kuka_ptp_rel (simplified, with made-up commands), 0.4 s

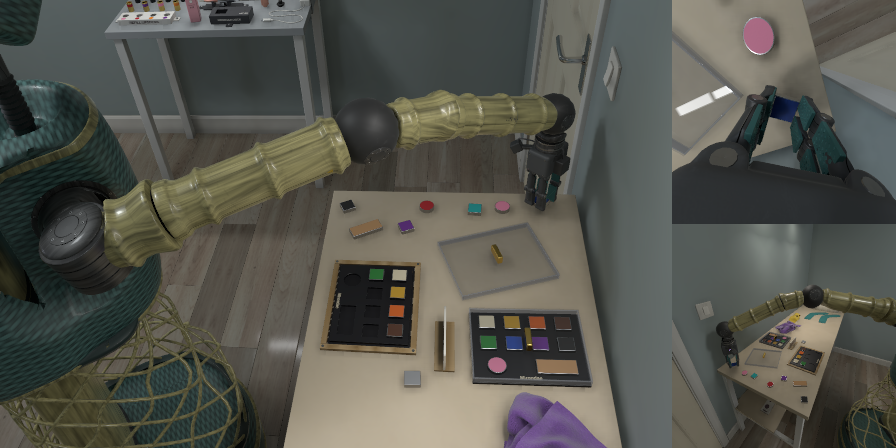R joints 104 13 20 40 -25 -67 79, 1028 -315 50, 0 -1 -100, 97 25 0, 31. Torso joints 577. Base. Camera 132 -1164 1136, 28 66 -69, 88 -47 -9

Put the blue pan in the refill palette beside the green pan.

PTP_REL {A1 12.06, A2 5.58, A3 -1.60, A4 25.47, A5 -5.48, A6 11.23, A7 0.12}
GRIP(26.6)
